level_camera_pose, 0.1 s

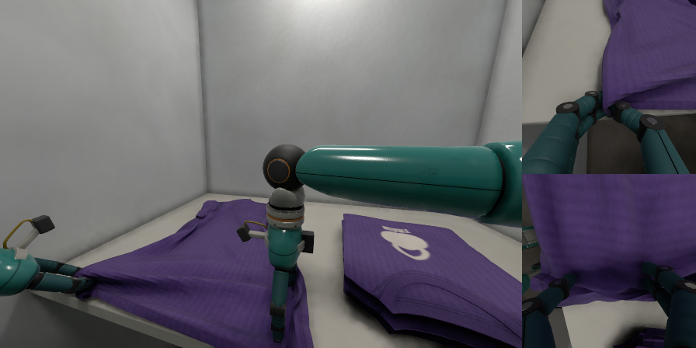R 38 271 264, 0 100 0, 24 0 97, 87, tips 0 -53 145, 12 51 147, -12 51 147. L -345 264 294, 26 72 64, 93 -1 -37, 0, tips 0 5 146, 12 -4 148, -12 -6 147. Base. Head 5 10. Camera 292, 0 17 98, 100 0 0
R510568316500600500524500597087t500500500i500500500m500500500 L414566324526572564593499463000t500500500i500500500m500500500 B500500500 E500500

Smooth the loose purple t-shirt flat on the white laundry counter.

Rt500500501 Lt500466476i500527483m500526485
